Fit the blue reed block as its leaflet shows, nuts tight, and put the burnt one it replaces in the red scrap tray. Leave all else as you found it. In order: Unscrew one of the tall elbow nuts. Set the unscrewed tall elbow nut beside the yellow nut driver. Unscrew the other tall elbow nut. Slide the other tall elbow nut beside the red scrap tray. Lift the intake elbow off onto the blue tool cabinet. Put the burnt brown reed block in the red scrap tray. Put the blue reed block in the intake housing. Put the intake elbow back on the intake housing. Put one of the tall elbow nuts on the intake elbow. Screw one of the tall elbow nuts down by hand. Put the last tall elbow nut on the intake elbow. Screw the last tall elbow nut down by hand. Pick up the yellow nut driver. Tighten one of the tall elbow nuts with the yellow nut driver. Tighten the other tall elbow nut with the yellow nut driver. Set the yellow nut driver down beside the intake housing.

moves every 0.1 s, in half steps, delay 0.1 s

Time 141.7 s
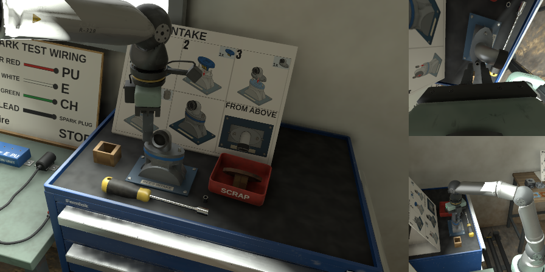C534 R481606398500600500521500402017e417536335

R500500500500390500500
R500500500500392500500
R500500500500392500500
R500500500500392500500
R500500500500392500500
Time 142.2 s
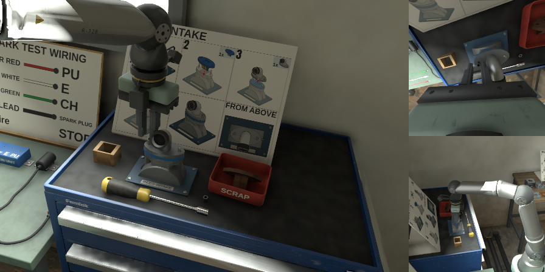C534 R481606398500600500595500470017e418535333

R500502500500392500500
R502502500500392500500
R504506500500392500500
R504510500500390500500
R502514498500390500500
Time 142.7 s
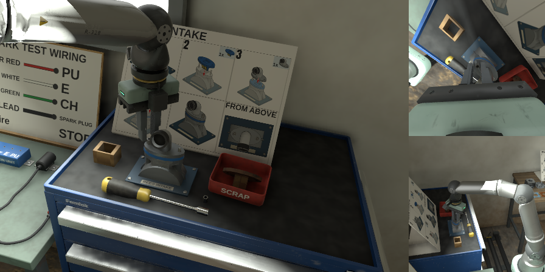C534 R481607398500600500574500567017e420536332

R502512498500392500500
R500506500502392500500
R500500500502416500483
R500498500500460498500
hold
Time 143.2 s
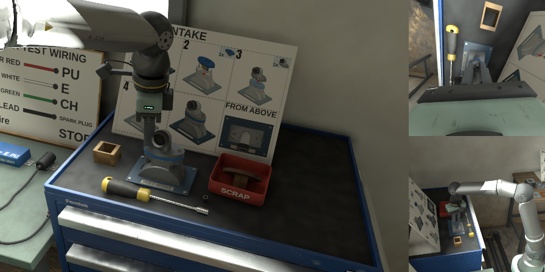C534 R482609397500600500486500599010e422536331

R500498500500500500500
hold
hold
R500500500500548500500
R500500500500594500500
R500500500500608500500
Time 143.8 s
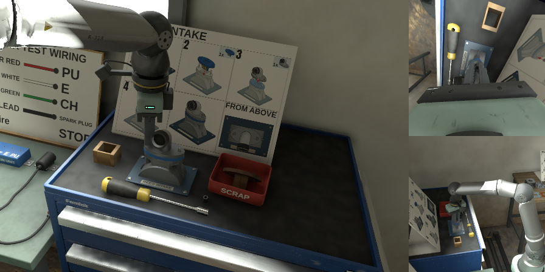C534 R482609397500600500497500600009e422536331

R500500500500608500500
R500500500500608500500
R500500500500608500500
R500500500500608500500
R500500500500608500500
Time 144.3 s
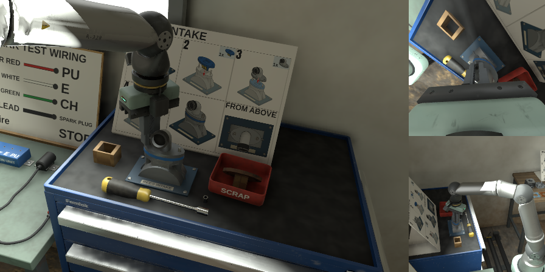C534 R482609397500600500590500544009e420536333

R500500500500610500500
R500500500500610500500
R500500500500608500500
R500500500500608500500
R500500500500608500500
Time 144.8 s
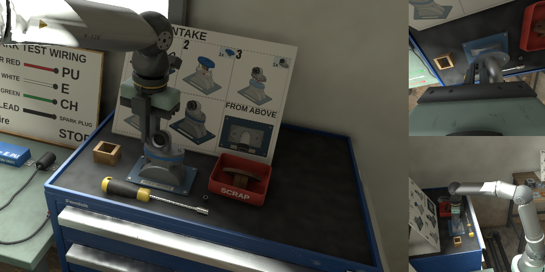C534 R482609397500600500588500453009e419536334

R500500500500608500500
R500500500500608500500
R500500500500610500500
R500500500500608500500
R500500500500608500500
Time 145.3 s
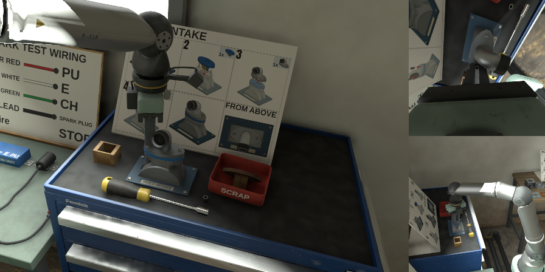C534 R482609397500600500504500400009e417536336

R500500500500610500500
R500500500500602500510
R500500502500562500508
R500500500500520500500
R500500500
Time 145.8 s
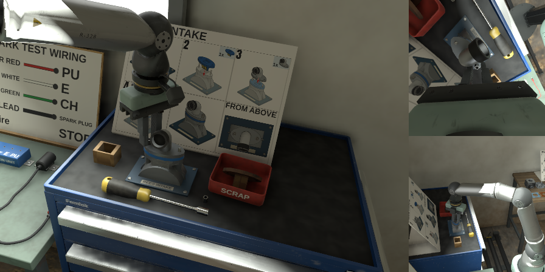C534 R482609397500600500424500435017e415536338

R500498500500492500500
R498494500500454500500
R498488500500412500500
R496486500500394500500
R496490500500392500500
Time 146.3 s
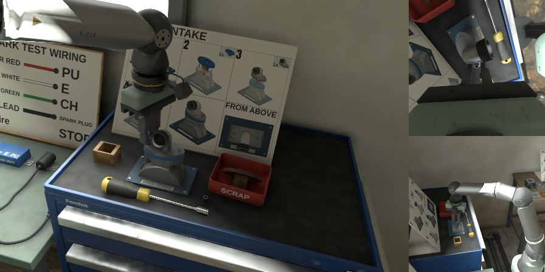C534 R482608397500600500451500413017e416536337

R496494500500392500500
R500498502500390500500
R500500500500390500500
R500502500500392500500
R500500500500392500500
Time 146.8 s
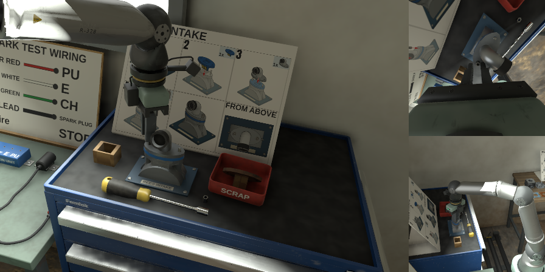C534 R481606398500600500551500414017e417536334

R500500500500392500500
R500500500500392500500
R500500500500390500500
R500500500500390500500
R500500500500392500500
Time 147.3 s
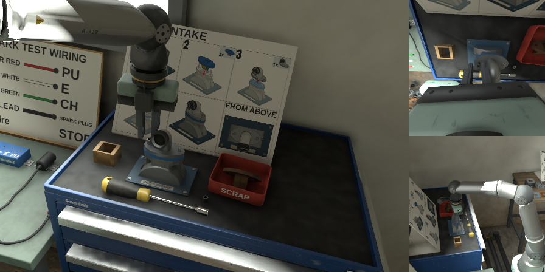C534 R481606398500600500600500501017e419535333

R502504500500392500500
R506510500500392500500
R504512498500392498500
R502514498500390498500
R500508500500390500500
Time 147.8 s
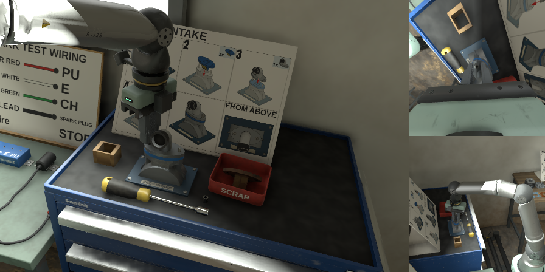C534 R482608397500600500550500587017e421536332

R502502502500400500483
R500500500500438500500
hold
hold
R500500500500508500500
